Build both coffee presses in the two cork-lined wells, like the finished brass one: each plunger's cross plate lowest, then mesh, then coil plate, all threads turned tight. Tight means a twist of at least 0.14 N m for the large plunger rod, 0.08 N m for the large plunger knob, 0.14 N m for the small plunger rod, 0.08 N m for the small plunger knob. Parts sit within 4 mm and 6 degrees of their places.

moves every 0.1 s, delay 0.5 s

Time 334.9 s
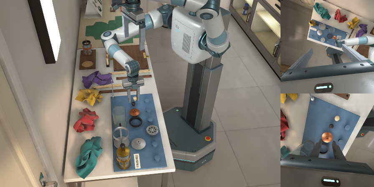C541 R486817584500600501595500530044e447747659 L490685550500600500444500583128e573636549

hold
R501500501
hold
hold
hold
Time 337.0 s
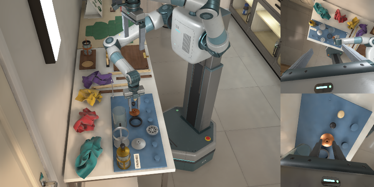C541 R486834584500600500595500530044e450757660 L490685550500600500444500583128e573636549

hold
hold
R500497501
R500487502
R498475504
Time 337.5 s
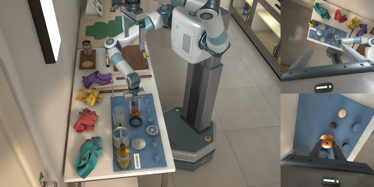C541 R486837584500600500596500530030e450759660 L490685550500600500444500583128e573636549

R493460513e487474509
R487451525
R479450538
R473455549
R469463557
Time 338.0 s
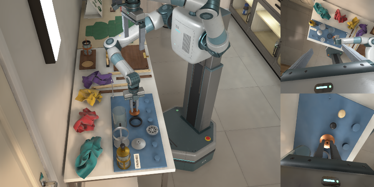C541 R486834584500600500596500529023e450757660 L490685550500600500444500583128e573636549

R466470560
R466476562
R465480563
R465484564
R464487565
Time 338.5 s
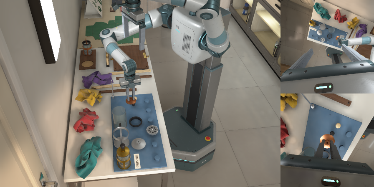C541 R478816598500600499596500529023e441746675 L490685550500600500444500583128e573636549

R464489565
R464490565e505484574
R464490565
R464491564
R464491564
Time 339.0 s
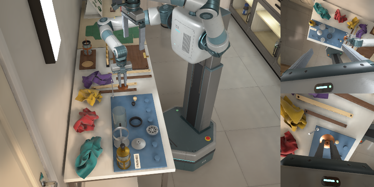C541 R465809620500600499596500529023e436741697 L489685551500600500444500583128e573636549

R464491564
R464491565
R464491565
R464491565
R464491564
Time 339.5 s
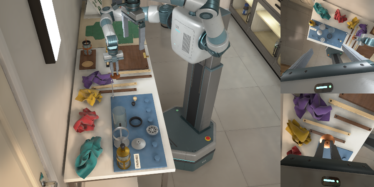C541 R449805648500600499596500529023e440734732 L489685551500600500444500583128e573636549

R464491564e528486547
R464491564
R464490564
R464490564
R464491564
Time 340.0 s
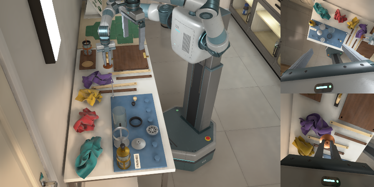C541 R434802673501600499596500529023e450730757 L489685551500600500444500583128e573636549

R464491564
R464491565
R464491565
R464490565
R464491564
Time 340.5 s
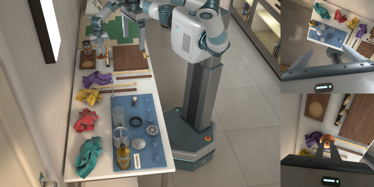C541 R419799699501600499596499529023e461726772 L489685551500600500444500583128e573637549

R464491564
R464492564
R465493564
R466495563
R469497557
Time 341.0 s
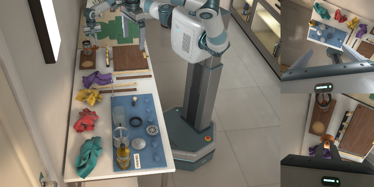C541 R404796724501600499596499529023e468724780 L489685551500600500444500583128e573637549

R473499549
R480501536
R487503524
R493503512
hold
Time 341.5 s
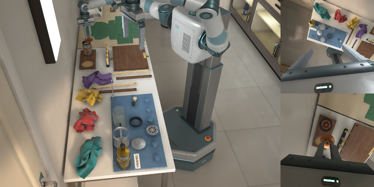C541 R391794747501600499596499529023e469724781 L489685551500600500444500583128e573637549

hold
hold
R502498500
hold
hold
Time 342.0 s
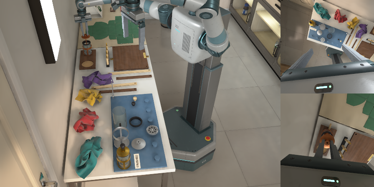C541 R383796759500600500596500529023e467725778 L489685551500600500444500583128e573637549

hold
R502497499
hold
R502497499
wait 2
R501502500
R501506501
R501510502
R501510501
R501507500
R501503500500500501500
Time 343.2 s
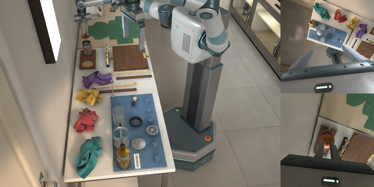C541 R384795759500600500596500529023e467725778 L489685551500600500444500583128e573637549

hold
R502499500
hold
hold
R501507499
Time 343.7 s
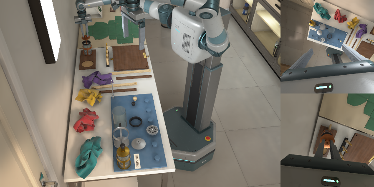C541 R383799760500600500596500529023e467725778 L489685551500600500444500583128e573637549

R501515499e493501495
R501521499
R501521500
R501519500500500500500
R501515500500500500515
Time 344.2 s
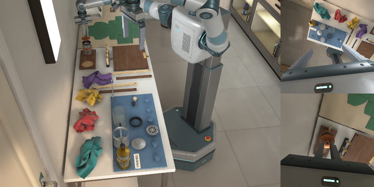C541 R383800760500600500596500529023e467725778 L489685551500600500444500583128e573637549

R501509499
hold
hold
R502497500
R502487500
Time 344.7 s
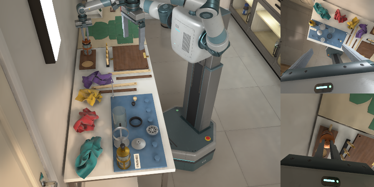C541 R383808760500600500596500529037e466726777 L489685551500600500444500583128e573636548

R502475499
R503465496
R508461491500500500506
R518466477
R528475462500499500500
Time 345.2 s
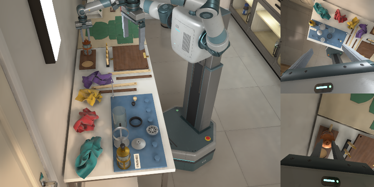C541 R383809760500600500596500529038e466726777 L489685551500600500444500583128e573636548

R537485449
R543493443
R545498440500499499500
R546502438
R546504438499498499500
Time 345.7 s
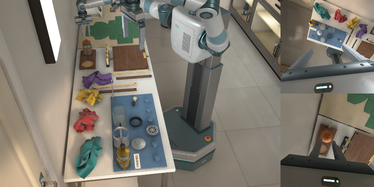C541 R387796754500600500596500529044e469724780 L489685551500600500444500583128e573636548

R546506438
R546508438
R545509438
R545509437500499500500e482505483 Le497502500
R545509438e478505479
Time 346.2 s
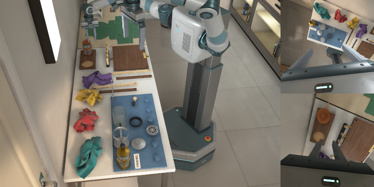C541 R402795733500600501595500530044e471723783 L489685551500600500444500583128e573636549

R545508438
R545508439499499499500
R545509439499498499500
R546509440
R546509439e468512456
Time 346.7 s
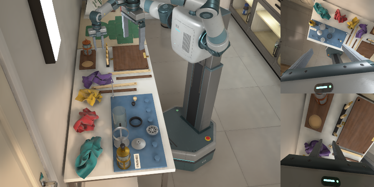C541 R421799707499600501595501532044e467725778 L489685551500600500444500583128e573636549

R545509439e467510451
R545509439500499500500
R545509439
R545509439499498500500
R545509439
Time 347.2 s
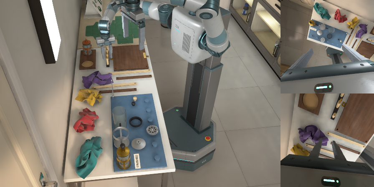C541 R436803685500600501594500534044e458728769 L489685551500600500444500583128e573637549

R545509439
R545509439e479516424
R545509439500499499500
R545509439
R544509439
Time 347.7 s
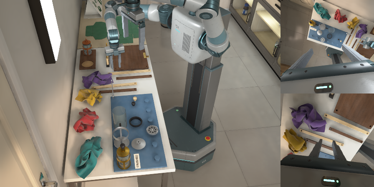C541 R455807659500600500594500535044e443734742 L489685551500600500444500583128e573637549

R544510440500499500500
R542517444
R538526449499499500500
R529535462499499500500
R519540476
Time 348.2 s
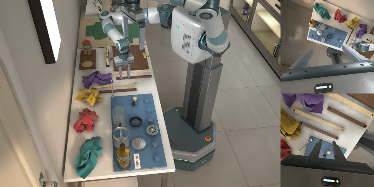C541 R470811637500600501593500536044e437739718 L489685551500600500444500583128e573636549

R510536488
R505528495
R503516499
R501508500
Re499497500
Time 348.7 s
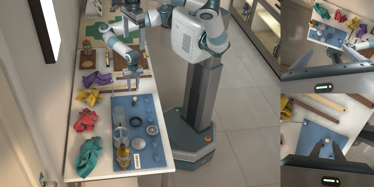C541 R485820617500600501593499537044e439749689 L490685550500600500444500583128e573636549

hold
hold
R501499501
hold
hold
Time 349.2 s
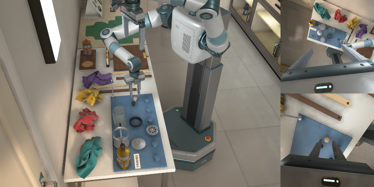C541 R487829615500600500593500537044e441756686 L490685551500600500444500583128e573636549

hold
R500499501
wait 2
R500508501
R500517501
R500523501
R500523500
R500520500
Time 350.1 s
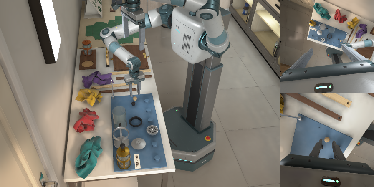C541 R486829615500600500593500537044e441755686 L490685551500600500444500583128e573636549

R501516501
R501510501
hold
hold
R501500500500500500460
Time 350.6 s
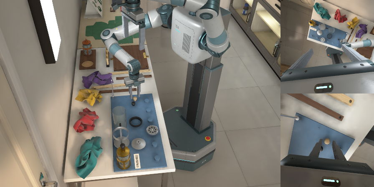C541 R486836615500600500593500537044e442759687 L489685551500600500444500583128e573636549

R501500500500500500460
R501499500500500500460
R501499500499500501490
R500497501499500501490
R500487501500500500490
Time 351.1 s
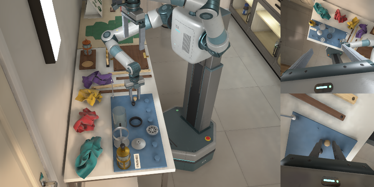C541 R486840615500600500593500537044e443761687 L490685551500600500444500583128e573636549

R499474503
R496456507500498500500
R491443515500497500500
R483439525500495500500
R476442536501493500500
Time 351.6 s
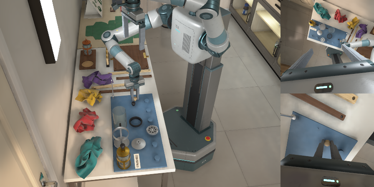C541 R486839615500600500593500537025e443760687 L489685551500600500444500583128e573636549

R469452546501491500500
R464462553501490500500
R460472558501489500500e499471575
R459480561500488500500e506475579
R458485562500488500500e511476581
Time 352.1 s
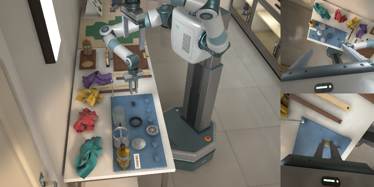C541 R483821620500600499591500541025e438748694 L490685550500600500444500583128e573636549

R458488562500488500500
R458489562501488500500
R458489562501487500500
R457489562501487501500
R457489562500487501500
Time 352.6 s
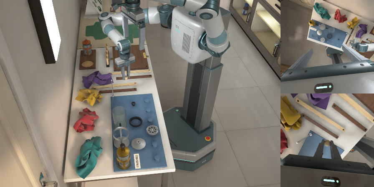C541 R468808641500600500584500554025e438736724 L489685551500600500444500583128e573636549

R457490562500488501500
R458490562501488500500e531486550
R458490562501488500500
R457489562501487501500
R458490562500487501500
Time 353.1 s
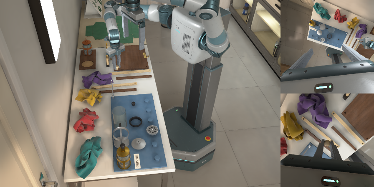C541 R450804665500600500574500567025e448730753 L489685551500600500444500583128e573637549

R457490562500487501500
R458489563500488501500
R458489563501488500500
R458489563501488501500
R457490562501487501500
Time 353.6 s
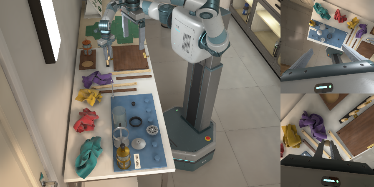C541 R433801690501600500562500579025e461725772 L489685551500600500444500583128e573636549

R457491562501487501500
R457491562501487501500
R457491562501487501500
R457493562501487501500
R458495562501488501500
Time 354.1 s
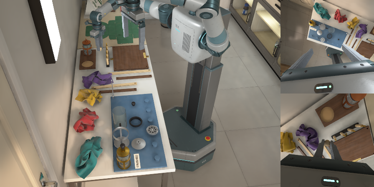C541 R415797714501600499548500588025e470723781 L489685551500600500444500583128e573636548

R459498560501488501500
R463503555501489501500
R468507546501490501500
R477510533501493501500
R486511521
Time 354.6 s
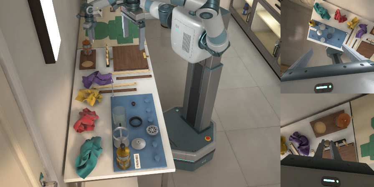C541 R398794739501600499531500595025e471723782 L489685551500600500444500583128e573636548

R493508510
hold
hold
hold
R502499499
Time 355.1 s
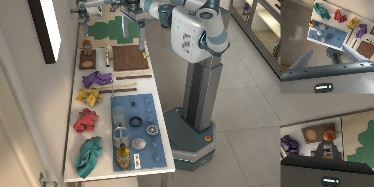C541 R385796757501600499519501598025e468724779 L489685551500600500444500583128e573636548

hold
R502501499
R502504499
R502508498
R502510498
R501508499
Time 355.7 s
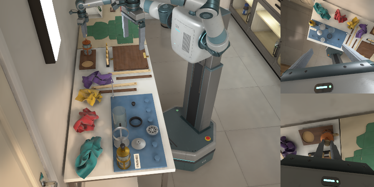C541 R383799760500600500518500598025e466725778 L489685551500600500444500583128e573636548

hold
R502501500
R502501500500499500500
hold
hold
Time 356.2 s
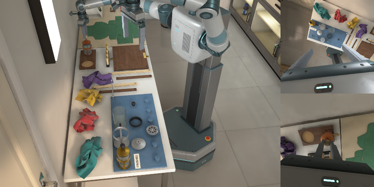C541 R383802759500600500518500598025e466725778 L489685551500600500444500583128e573636548

hold
R501502500
R501503500500504500500
R501503500500523500500
R501503500500545500500
R501503500500563500500
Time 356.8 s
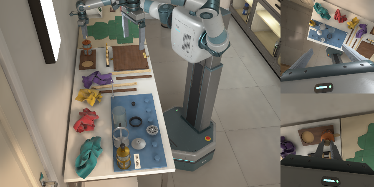C541 R383802759500600500517500599025e466725778 L489685551500600500444500583128e573636548

R501503500500571500500
R501503500500574500500
R501503500500575500500
R501503500500576501500
R501503500500576501500
R501503501500576501500
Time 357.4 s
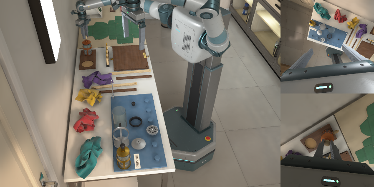C541 R383802759500600500567500574025e466726777 L490685551500600500444500583128e573636549

R501503501500575500500
R502503501500575500500
R502503500500576500500
R502503500501576500500e498498499
R502503500500576500500
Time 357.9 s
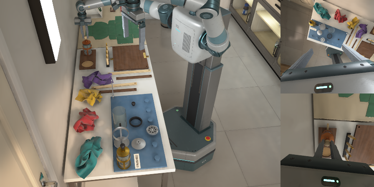C541 R383802759500600500600500492025e466726777 L490685551500600500444500583128e573636549

R502503500500575500500
R502503501500576500500
R501503501500576500500
R501503501500576500500
R502503500500575499500
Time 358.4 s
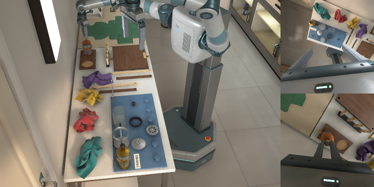C541 R383802759500600500536500407025e466726778 L490685551500600500444500583128e573636549

R502503500501575499500
R502503500500576500500
R502503500500576500500
R502503500500576500500
R502503500500576499500
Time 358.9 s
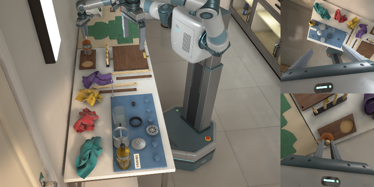C541 R383802760500600500439500421025e466726778 L490685551500600500444500583128e573636548

R501503500500576499500
R501503500500572499500
R502503500500553500500
R502503500e497498499
hold
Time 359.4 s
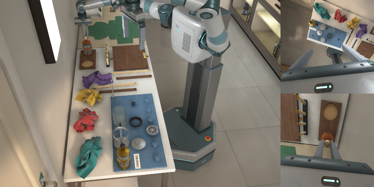C541 R383802760500600500400500500025e466726778 L490685551500600500444500583128e573636548

hold
hold
hold
hold
R501501500500500500513
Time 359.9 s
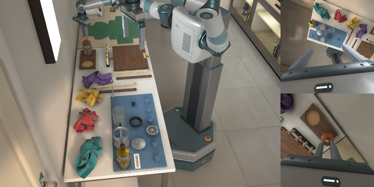C541 R383802759500600500428500569025e466726778 L490685551500600500444500583128e573636548

R501499500500497500500
R501498500500478500500
R502496500500455500500
R503496500500437500500
R503497500501429500500
R502498500500426500500
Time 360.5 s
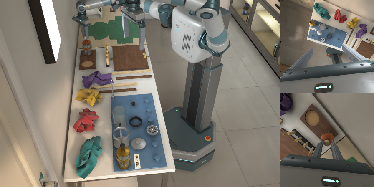C541 R383803760500600500428500570038e466726778 L489685551500600500444500583128e573636548

R501499499500425500500
R501499499500425500500
R501499499500425500500
R501498500500425501500
R501498500500425500500
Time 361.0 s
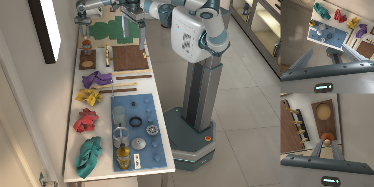C541 R383802760500600500401500512038e466726778 L490685551500600500444500583128e573636548

R501498500500425500500
R501499500500425500500
R501499499500425500500
R501499499500425500500e498498499
R502498500500425500500
